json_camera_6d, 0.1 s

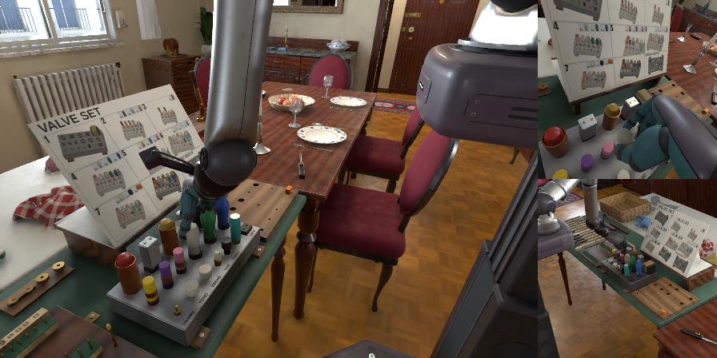R -170 89 600, -35 85 39, -23 -48 84, 11, tips 15 28 124, 16 64 125, 7 45 63, -10 43 56, -22 42 51. Base. Camera 558, 2 -87 -49
{"arm": {"position": [-0.170, 0.089, 0.600], "rotation": [-0.906, -0.207, -0.368, -0.233, -0.483, 0.844], "gripper": 0.011, "thumb": [0.015, 0.028, 0.124], "index": [0.016, 0.064, 0.125], "middle": [0.007, 0.045, 0.063], "ring": [-0.010, 0.043, 0.056], "little": [-0.022, 0.042, 0.051]}, "base": [0.000, 0.000, 0.000]}

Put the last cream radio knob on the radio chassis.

{"arm": {"position": [-0.168, 0.134, 0.546], "rotation": [-0.899, -0.189, -0.396, -0.267, -0.479, 0.836], "gripper": 0.000, "thumb": [0.016, 0.038, 0.121], "index": [0.017, 0.054, 0.122], "middle": [0.006, 0.045, 0.063], "ring": [-0.010, 0.043, 0.056], "little": [-0.022, 0.042, 0.052]}, "base": [0.000, 0.000, 0.000]}
